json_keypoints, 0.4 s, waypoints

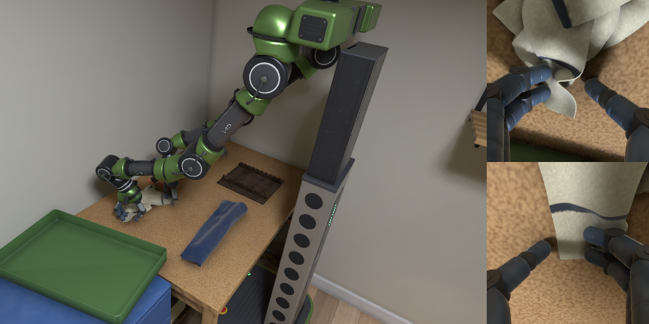R 468 158 17, 1 0 -100, 85 -53 1, 32, tips 0 -26 146, 12 23 147, -12 23 146. L 515 345 18, 5 0 -100, -90 -44 -5, 32, tips 0 25 145, 12 -24 146, -12 -24 146. Base. Camera -272 1025 939, 37 -77 -52, -86 -50 13
{"right": {"points": [466.7, 158.0, 137.3, 446.0, 172.0, 17.1, 489.8, 144.7, 17.5], "thumb": [0.0, -25.6, 145.7], "index": [11.5, 23.0, 146.5], "middle": [-11.5, 23.3, 146.1]}, "left": {"points": [508.7, 345.3, 138.1, 491.8, 333.9, 17.0, 538.4, 356.8, 19.5], "thumb": [0.0, 25.1, 145.3], "index": [11.5, -24.1, 146.3], "middle": [-11.5, -23.9, 146.5]}, "base": [0.0, 0.0, 0.000]}

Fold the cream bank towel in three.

{"right": {"points": [465.6, 157.4, 134.7, 451.6, 167.2, 14.5, 482.1, 148.3, 14.8], "thumb": [0.0, -15.4, 145.8], "index": [11.5, 15.2, 147.0], "middle": [-11.5, 16.6, 146.7]}, "left": {"points": [508.9, 345.4, 136.1, 498.1, 337.1, 15.4, 531.9, 353.8, 17.2], "thumb": [0.0, 16.6, 145.4], "index": [11.5, -17.7, 146.5], "middle": [-11.5, -16.2, 146.6]}, "base": [0.2, 0.0, 0.000]}
